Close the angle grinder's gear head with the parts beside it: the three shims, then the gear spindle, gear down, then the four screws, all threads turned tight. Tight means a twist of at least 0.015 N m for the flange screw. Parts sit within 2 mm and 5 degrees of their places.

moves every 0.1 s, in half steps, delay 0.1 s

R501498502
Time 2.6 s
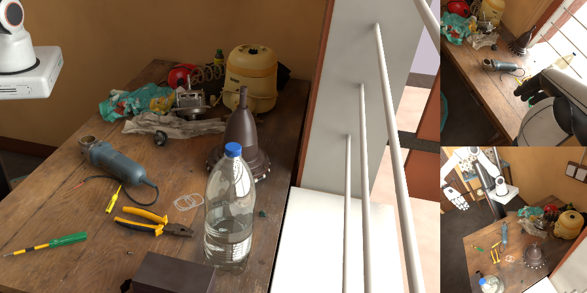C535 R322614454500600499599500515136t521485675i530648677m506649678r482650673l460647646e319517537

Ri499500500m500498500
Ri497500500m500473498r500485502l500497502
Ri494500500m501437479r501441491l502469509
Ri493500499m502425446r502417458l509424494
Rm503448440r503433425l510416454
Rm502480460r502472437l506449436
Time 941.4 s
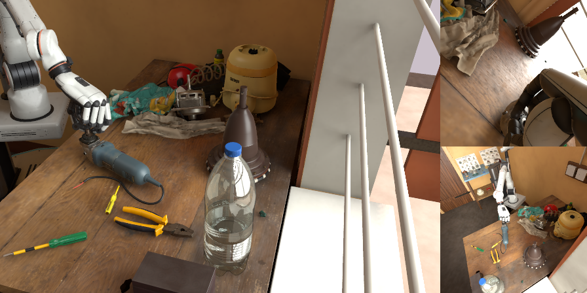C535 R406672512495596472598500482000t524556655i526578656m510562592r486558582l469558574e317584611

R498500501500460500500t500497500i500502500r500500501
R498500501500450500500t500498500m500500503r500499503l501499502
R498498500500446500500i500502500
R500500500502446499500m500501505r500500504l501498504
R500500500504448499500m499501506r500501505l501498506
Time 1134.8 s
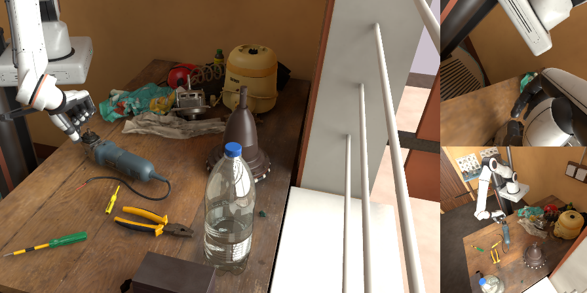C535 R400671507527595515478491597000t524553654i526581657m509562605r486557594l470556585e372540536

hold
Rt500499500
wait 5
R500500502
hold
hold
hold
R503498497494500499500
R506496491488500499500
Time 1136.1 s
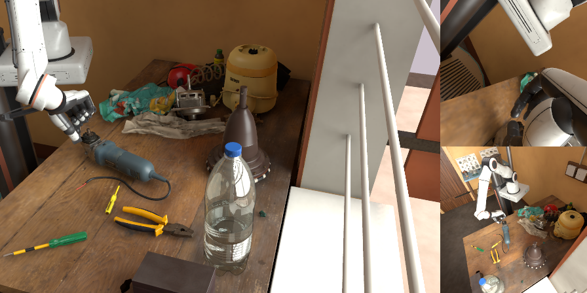C535 R400671507527595515478491597000t524552654i526581657m509562605r486557594l470556585e372539537

R509498490488502499500t500500501
R506500493490502498500
hold
R500498500
hold
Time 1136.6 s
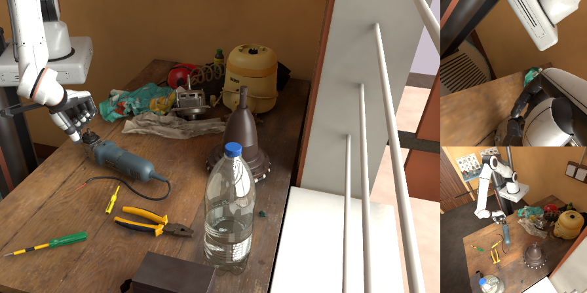C535 R402671504528596507479499598000t524552655i526581657m509562605r486557594l470556585e372537539

hold
hold
R500500502498500500500
R499502504
R501502504
R501502502
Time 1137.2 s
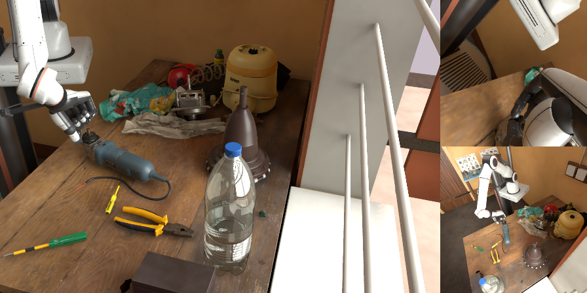C535 R402671504528596506479500598000t524552655i526581657m509562605r486557594l470556585e372537539

hold
hold
hold
Rt500505500i500494500
hold
Rt500505499i500498499
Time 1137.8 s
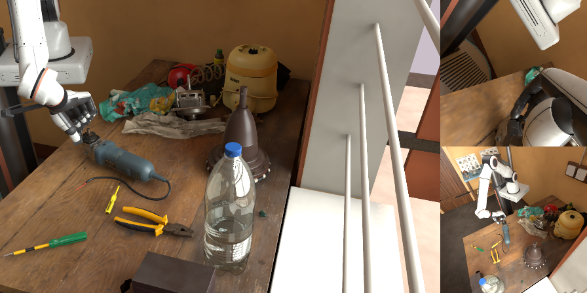C535 R402672504528596506479500598000t524556655i526578658m509562605r486557594l470556585e372537539

Rt500500499i500498498
Rt501501498i501496497m500500498r500500498l501500498
R500498500i500496498m500500496r500500496l501500496
Rt500501499m500500495r500500496
Rm500500495r500500496l500500496
Rt500502499i501496498m500500496r500500496l500501497
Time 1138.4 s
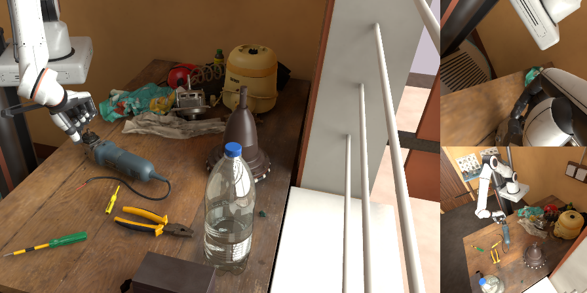C535 R402672504528596506479500598000t525556654i526578657m509562600r486557590l470556581e372537539

R500498502t500504498i501494497m500500496r500500496l500501497
R501498504500502500500t500505498i501493497m500500496r499501496l501501497
R501498504500510500500t500504498i501494497m500500496r499501496l501501497
R499498504500524500500t501502499i501496498m500500496l500501497
R499498504500534500500i501497498m500501498r500502498
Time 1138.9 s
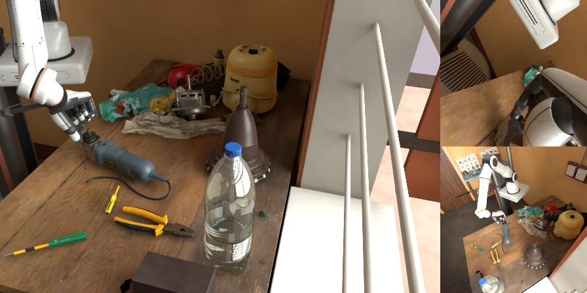C535 R402672505529596504484500599000t524556654i526578657m510562594r486558584l470557576e370536539

R499498504500536500500m500501500r500502500l500501500
R501498504500538500500t500503499i500496498r500502500
R501498504500538498500m500501500r500501499
R501498504500528498500t501504498i501495498m500501498r500501498l500500499
Rt501505498r499501497l500501498
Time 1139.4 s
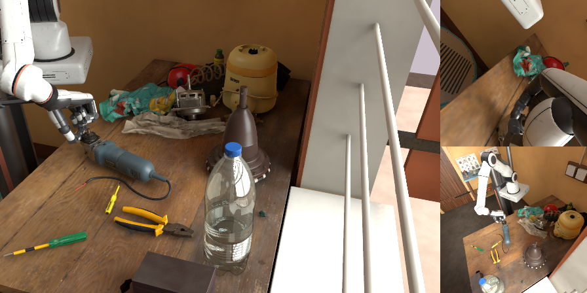C535 R402672505528596495519500598000t524556654i526577657m510563592r486560582l469559575e365533541

R500498502t501506497i501494497m500500498
R500498502500500500500t501505498i501495498
Rt500503498i500497498
Rt500502499m499500502r500500501l501499501
Rt500501499i500499499m500500501
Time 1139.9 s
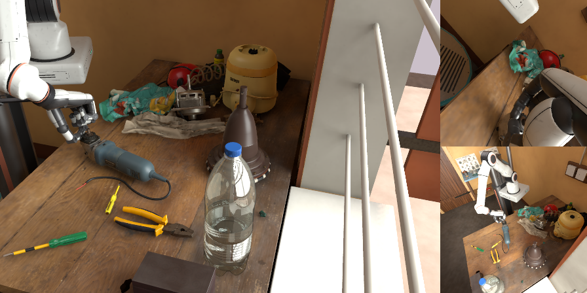C535 R402672504528596494522500598000t524556654i526577657m509563590r485561580l469559573e365533542

R500498502498498500500t501500500i501500500m500500499r500500499l500501500
R500498502498480500500t500499500i500501500m500500499r500500499l500501499
R500498502500454500500t500498500i500502500
R500500498502436500500t500498500
R500502498502430500500t500499500i500502500m500499505r500499502l500499502
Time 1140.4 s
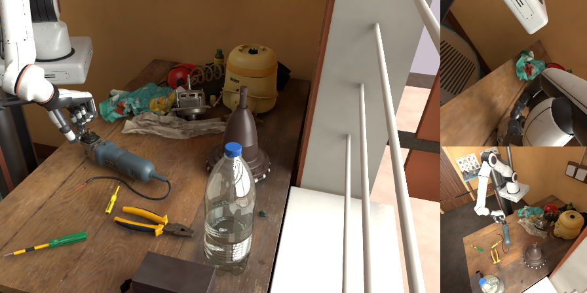C535 R402671505530595502492500600000t524554654i526579657m509563590r486560580l468560573e369535540

R502502499500430502500m500499508r500496505l501497507
R502500499500430502500m500500509r500498509l501498504
R502498499500444502500m500500504r500500506l501498507
R500500500500472502500m500500503r500500504l501499505
Rm500500503r500500503l501498504
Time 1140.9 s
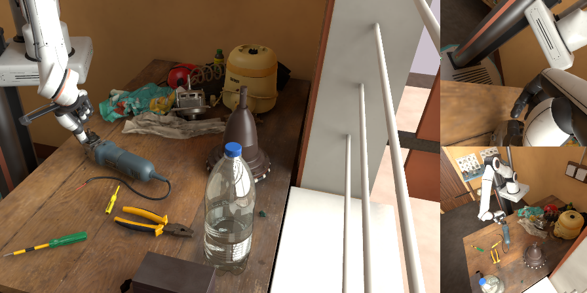C535 R402671505525595517444500583000t524553654i526580657m509562599r486558589l469556582e378539539

Rr500500503l501500502
Rm500500503r500500503l501500502
R502500500500502500500t500505500i500495500m500499504r500500503
R500500500500504500500
R500498502500518500500i500495499
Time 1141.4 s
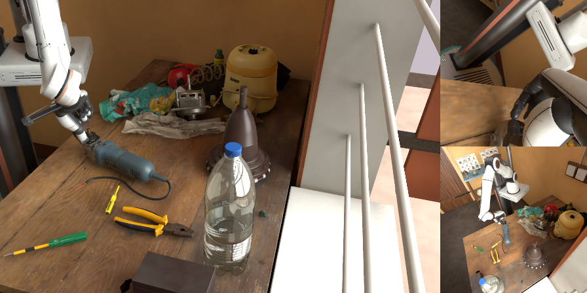C535 R402672505524596516445500583000t524556655i526578658m509561605r486557594l470556585e378540539

R499498506500546500500t500500499i500498499
R499498506500564500500t501502498i501496498m499501498r500500498l500500498
R499498506500570500500t501505497i501494497m500499495r500500496l501500496
R501498504498570500500m500500495r500500496
R501498504499570498500i501496498m500500495r500500496l501501496
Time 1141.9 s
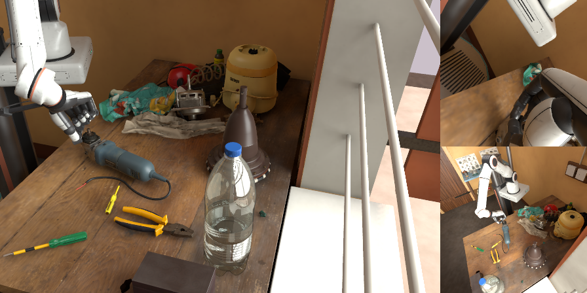C535 R402672505528596500499500600000t524556654i526576657m509561601r486557590l470556581e369535540

R501496504500554498500t501504499i501497499m500500495r500500496l501501496
R500496502500526498500i500497499m500500496r500501496
Rm500501497r500501497l500501497
hold
hold
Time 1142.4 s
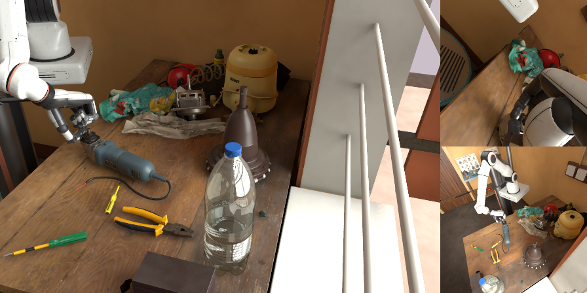C535 R402672505528596493523500597000t524556655i526576657m509562595r486558585l470558576e365532542

R501498502500496500500t500502499i500498499l500500501
R501498502500490500500t500500499i500499500m500499501r500500501
R502498500500468500500t500499500i500501500
R502498499500442500500t500498500i500502500
R500500498500430500500t500498500i500503500
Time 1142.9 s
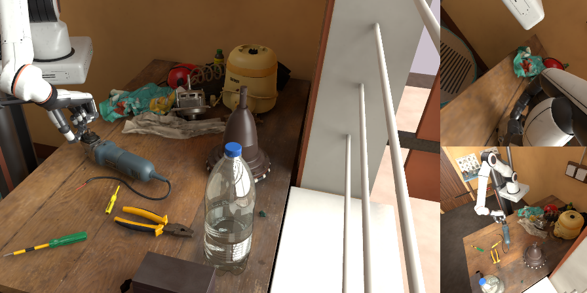C535 R402671505530595500499500600000t525555655i526577657m509561596r486558586l469558577e368535540

R500502498500428502500t500498500
R500500498500428502500i500502500m500500503r500500503l500500502
R502500500500432502500i500501499m500500506r499500504
R502500500501456502500m500500507r499501505l500500502
Rm500500503r500500503l500500502
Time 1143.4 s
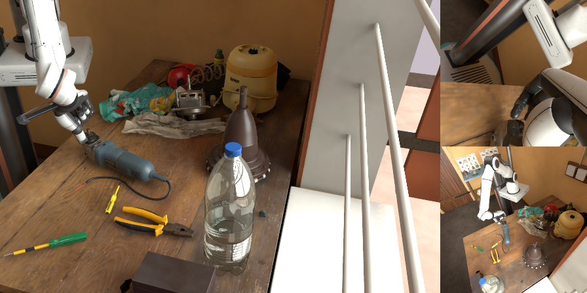C535 R402671505525595517444500583000t525553655i526580657m509561602r486558590l469558580e378539539

R498500501m499501503r500500503l501498504
Rr500499502l501498504
Rt500503499i500497500m500500503r500499502l501499503
R500498502498502500500t500505499i500495500
R500498502498508500500t500505500i500495500m500500501
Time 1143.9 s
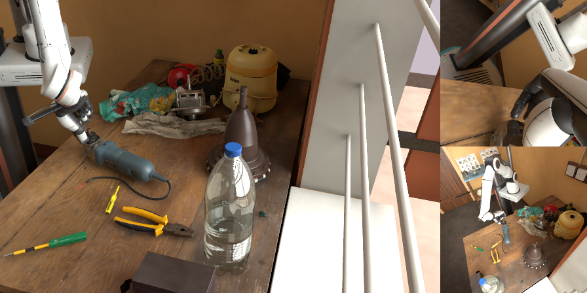C535 R402672505524596517444500583000t525555654i526578657m509561605r486557594l470556584e378539539

R499498504500532500500t500499500i500499500
R499500504500558500500t500501498i500498498m500501499r500500499
R499500504500568500500t500503497i501496497m500500496r500500496l500500496
R499498504500572500500t500503498m500500495l501500496
R499496506500572500500m500500495r500500496l501501496
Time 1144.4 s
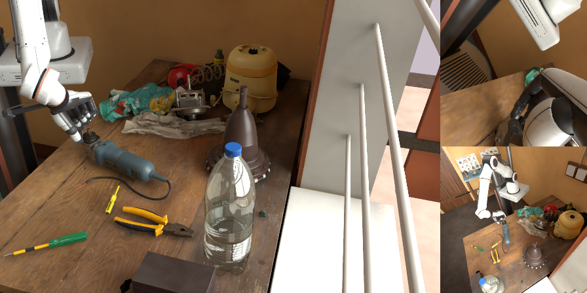C535 R402672505528596503491500600000t524556654i527577656m509562602r486557590l470556581e370536539

R499496506499568498500t501504499m500500495r500500496l501501496
R499496504499542498500t501505498i501496498m500500496r500501496
Rm500500496r500501496l500501497
Ri501495498m500500496r500501496l500501497
Rt500503499i500497499m500500496l500501497
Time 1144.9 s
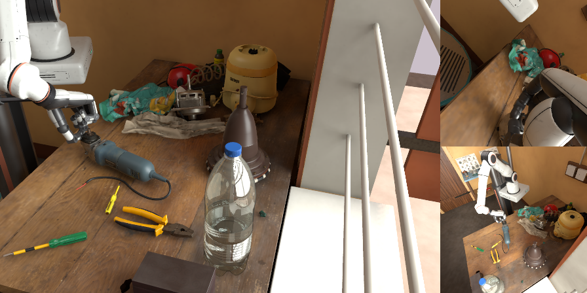C535 R402672505528596493523500597000t525556654i527576656m509562594r486558584l470558576e365532542

Rt500502499i499498499m500501498r499502498
R500498502m500501500r499502500l500500501
Rt500501499i500499499m500500501r500501500l500500501
R500498502500498500500t501500500i501500500r501499500
R500498500500482500500t500499500i500501500
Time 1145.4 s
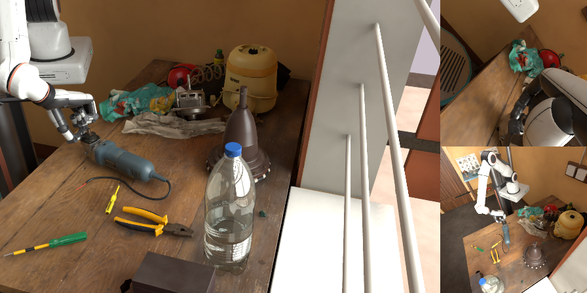C535 R402672505528596494522500597000t524556654i526577657m509562593r486559583l469558575e365532542

R500498500500454500500t500498500i500502500r500499500
R500498498500434500500t500498500
R500500498500426500500i500502500m500499502r500499502l501499501
R500502498500426502500m500498505r500499503l501497504
R500500498500426502500m500500509l501498504
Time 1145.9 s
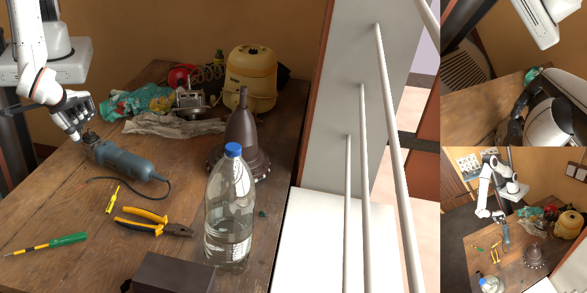C535 R402672505528595510466501594000t524554654i526580657m509561596r487557585l470556577e374538539

R502500499500442502500m500501508r500499503l501498504
R502500500i499500500r500500503l500500502
R500500502500494502500m499501503r500500503l500500503
Rr499500503
R500498502500500502500r499500503l501500503
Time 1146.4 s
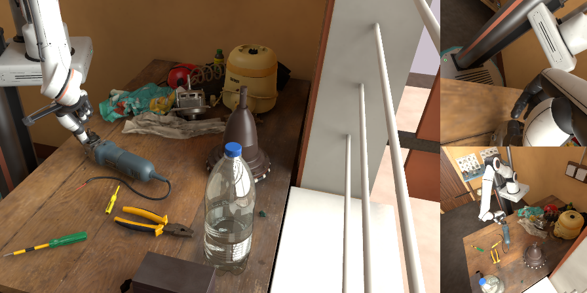C535 R402672505524596517442500582000t524553654i526580657m509562604r486557590l470555582e378539539

Rm500500501r500500503
Rr500500503l500500502
R500500502500502500500t500505500i501494500
Rm499500501r500501501
R500498502500520500500i501494499
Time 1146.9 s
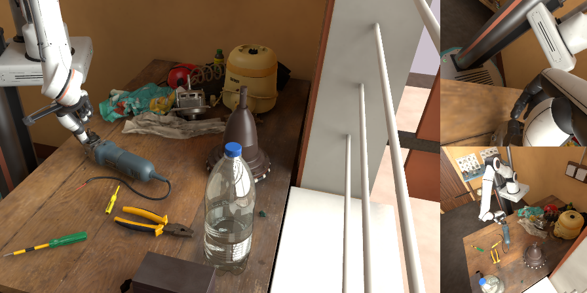C535 R402672505524596517443500582000t524556655i526577658m509561605r486557594l469555585e378539539

R499498504500548500500t500500499i500499498
R499498506500566500500t500502498i500497497m501500497r500500498l501501498
R499498506500570498500m501500495r500500496l501501496
R499498506499572498500t501503499r500500496
R501496504499574498500m500500495r500500496l500500496
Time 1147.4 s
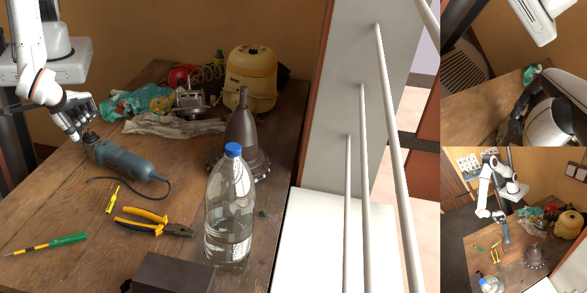C535 R402672505528596500499500600000t525556654i526576656m509561601r486557590l470556581e369535540

R501496504500556498500m500500496r500501496l500500497
R500496502500526498500m500501496l500501497
hold
Rr499501498
Rm500500498r499501498l500501498
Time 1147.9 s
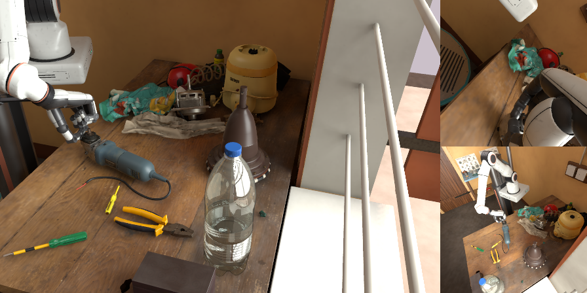C535 R402672505528596493524500597000t525557654i526577657m509563596r486558585l469557577e365532542

R501498502t500501499i500498499m500500499r500500499l500500499
R502498500500496500500t500499500i500499500m500500501r501499501l500500501
R502498500500480500500i500501500
R500498500500452500500t500498500i500502500m500500501r500500501
R500498498500432500500t500498500i500503500
R500500498500426502500
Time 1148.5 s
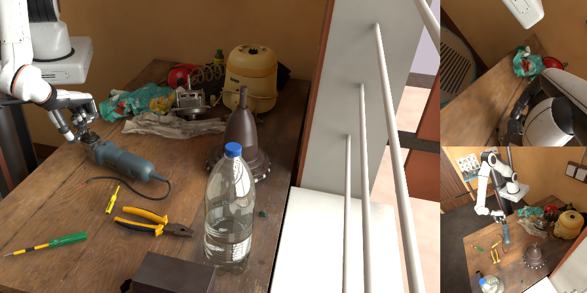C535 R402671505530595500500500600000t525555654i526578657m509562596r487558586l469557578e369535540

R502500499500426502500m500500503r500500503l500499502
R502500500500424502500t499499500r500498504l500500502
R500500500500442502500m499501505r500499506l500500502
R500502500501472504500m499500503r499500503l501500502
Rm500500503r499500503l500500502
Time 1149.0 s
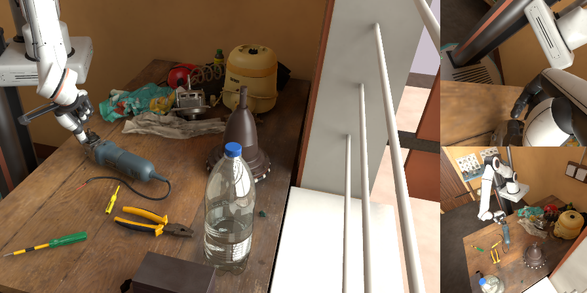C535 R402671505525595517443500582000t524554654i526580657m509563601r486557591l469557580e378540539

Rm500500503r500500502l500500502
Rm500500503
Rl501499501
Rt500502500i500497499m500499502l501498502
R500498502498502500500t500505500i500494499
R500498502498508500500i500495500m500500501
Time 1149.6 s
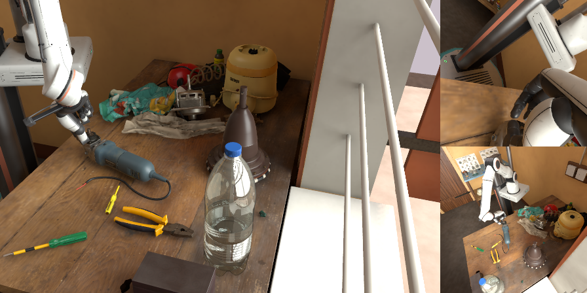C535 R402672505523596517442500582000t524554654i526579657m509562605r486557594l470555584e379540539

R499498504500532500500t500499500i500500499
R499498504500556500500t500501498i500498498m500501499r500500499
R499498504500566498500t501503498i501497498m500500496r500500496l501501497
R499496506499570498500m500499495l501501496
R499496506499572498500m500500495r500500496
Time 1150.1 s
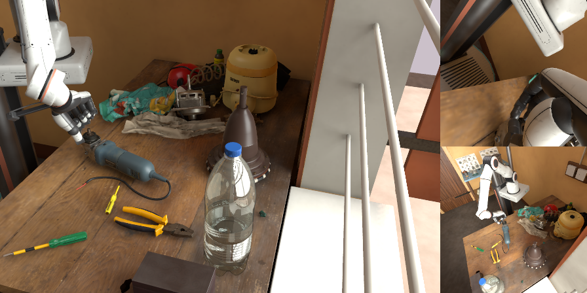C535 R402672505528596506482500598000t525556654i527577656m509562603r486557591l470556582e370536539

R501496504500564498500i500497499m500500495r500500496l500501497
R501496502500540498500t500503499r500501497l500501497
Rm500501497r499501497l500501497
Rr499502498
hold
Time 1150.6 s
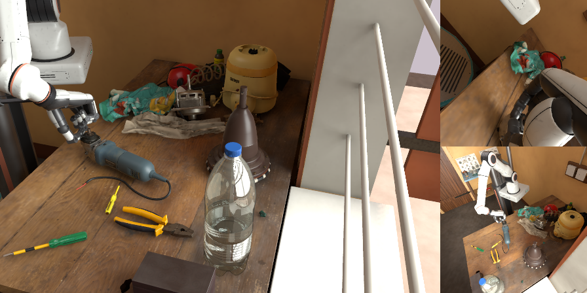C535 R402672505528596494520500598000t525557654i526577657m509562596r486557586l470557577e365533542

Rt500502499
Rt500501500i500499500r500499500
R502498500500492500500t500499500i500501500r500499501
R502498500500466500500t500498500i500502500
R502498500500442500500t500498500i500502500
R500498498500432500500t500498500i500502500
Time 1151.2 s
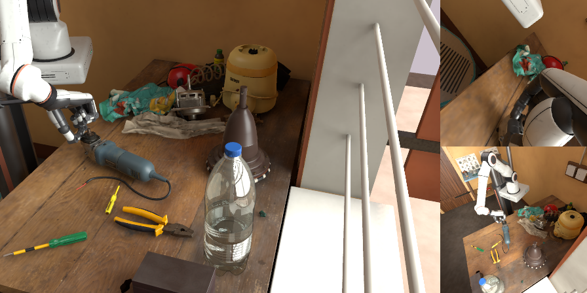C535 R402671505530595499503500600000t525555655i526578657m509563596r486557586l469557577e369535540

R500500498500428502500m500500503r500500503l500499502
R500502498500426502500r500501504l501498504
R502500499500432502500t499500500m499501505r500500506l501498504
R502500500501456502500m500500503r500500503l501499503
Rm500500503r500500503l500500503
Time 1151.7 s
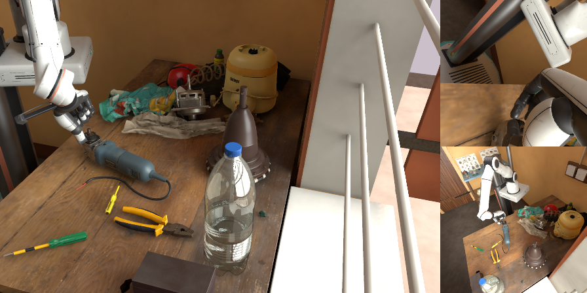C535 R402671505525595517444501583000t525554655i526580657m509563600r486557591l470555581e378539539

R498500501500498502500m500500503r500500502
hold
Rt500503500i500497500m500499503l501500501
R501498502500502500500t500505500i500495500
R500498502500508500500i500495500
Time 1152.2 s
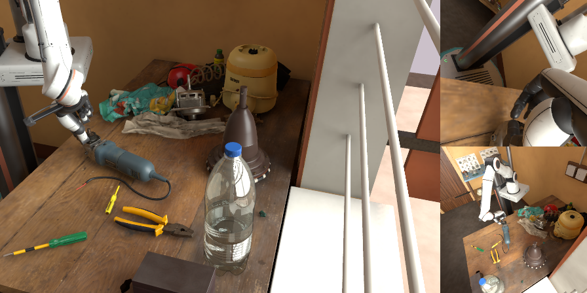C535 R402672505524596517442500581000t524555655i526578657m509562604r486557594l470555584e379540539

R499500504500532500500t500500499i500499499
R499500504498556500500t501502498i501497497m500500498r500500498l500501498
R499498504498568500500t501503498m500500496r500500496l501500496
R499498504500570500500m500500495r500500496l501500496
R499498504500570498500m500500495r500500496l501501496
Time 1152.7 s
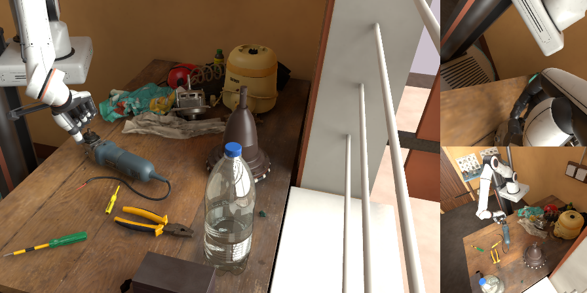C535 R402672505528596505482500598000t525556654i527577656m509562602r486557591l470555581e371536539

R499496504499566498500m500500496r500501496
R499496504499542498500m500500497l500501498
R500496502500514498500m500500498r499501497
hold
hold
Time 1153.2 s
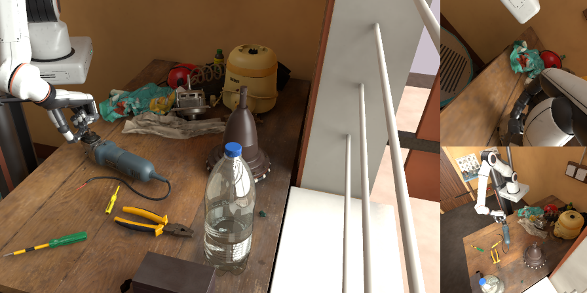C535 R402672505528596494521500598000t525557654i527577657m509562596r486558586l470557578e365533542

R501498502500496500500t500501499i500498499r500501500
R501498502500490500500t500499500i500499500r500500501
R501498502500468500500i500501500
R500498500500444500500t500498500i500502500
R500498498500430500500i500502500
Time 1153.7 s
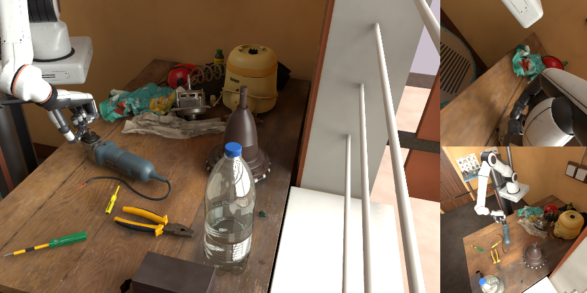C535 R402672505529596499504500600000t525555655i527578657m509562596r486558586l470557578e369535540

R500500498500428500500i500502500m500500502r500500501l500500501
R500502500500428502500m500499504r500500503l500500502
R502500500500432502500t500499500i499501500m500498505r500498504l501498504
R502500500500458502500m500499505r500498504l501498504
R500500500500484502500r500500503l501499503
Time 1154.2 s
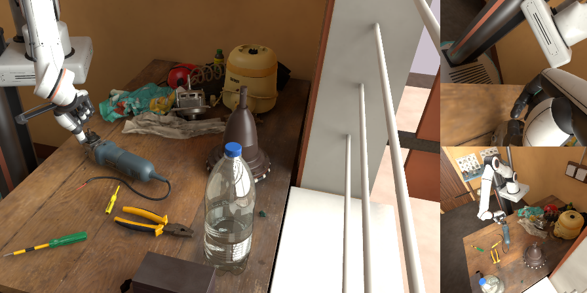C535 R402671505525595517443501582000t525554654i526580657m509560601r486557590l470555581e378539539

Rm499501503r500500503l500500502
R500500502500500502500r500501502l500501502
Rt500502500i501497500m500501502r500500502
R500498502500502500500t500505500i501495500m500501502
R500496502500508500500i501494499
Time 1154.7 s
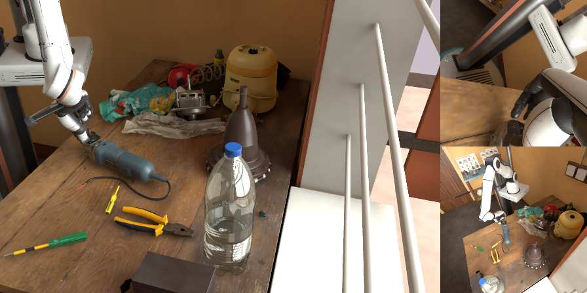C535 R402672505524596517441500581000t525554654i526579657m509561604r486557594l469556585e379539539

R499496504500532500500t500499500i500499499
R499498506500558500500t500501498i500497498m500500499r500500499l501500499
R499498504500570500500t500504497i500496497m500500496r500500496l501500496
R499498504500572500500t501506497i501495497m500499495
R499496504498572500500m500500495r500500496l501501496
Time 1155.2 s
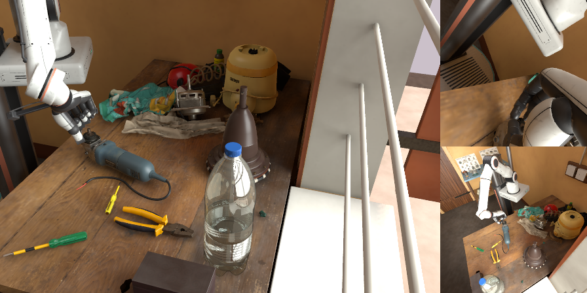C535 R402672505528596506482500598000t524555654i526577657m509561603r486557591l470556582e371536539

R499496504499566498500i501494497m500500495r500500496l501501496
R499496504500544498500m500500496r500500496
Rm500500496r500501496l500501497
Rm500500496r500501496l500501497
Rm500500496r500501496l500501497
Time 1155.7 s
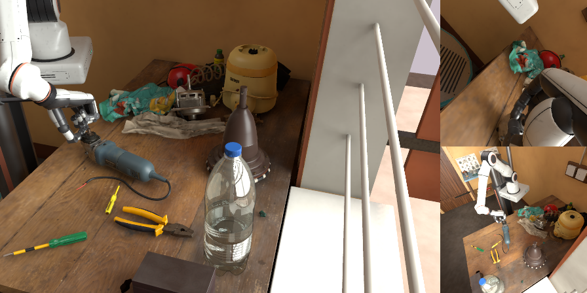C535 R402672505528596494522500598000t524555654i526577657m509561595r486557585l470557577e365533542

Rm500501496r499501496l500501497
hold
Rm500502498r499502498l500501498
hold
R500496502498500500500
Rm500501499r500502499
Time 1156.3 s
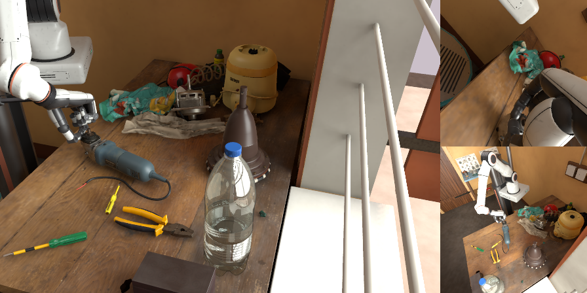C535 R402672505528596494521500598000t524555654i526577657m509564590r486559580l469559572e365532542

hold
hold
R500496502500498500500t500503499i500497499
R500496502500492500500t499500500i500499500r500499500
R498498500500468500500t500499500i500501500
R498500500500442500500t500498500i500502500
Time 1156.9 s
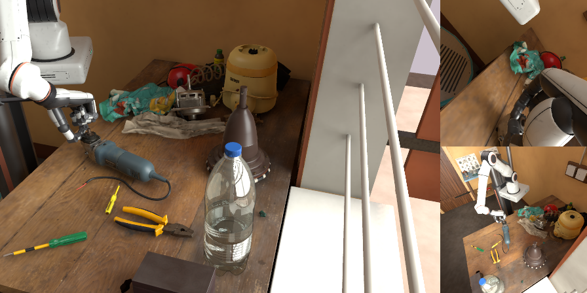C535 R402671505529596495515500599000t524555655i526577657m509564589r486560579l469559572e367533541

R500500498500430500500
R502500499502426500500i499502500m500501504r500499505l501498505
R502500499501424502500m500499508l500498504
R502500499500430502500i500501500m500495509r500498510l501498508
R502500500500458502500m500499506l500499505
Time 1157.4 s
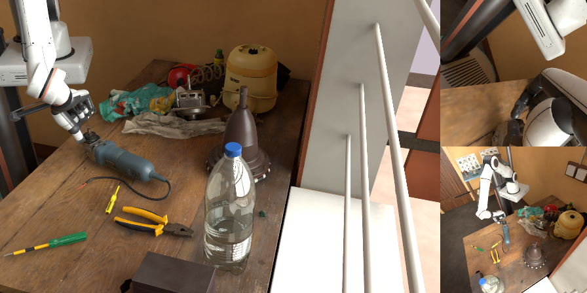C535 R402671505526595515450500587000t524553655i526580657m509563595r486559584l469557576e377539539

R501500502500486502500m499502505r500499506l500500504
R500500502m499502505r500500503l500500502
Rm500499505r500500502l501500502
hold
Rl501499502
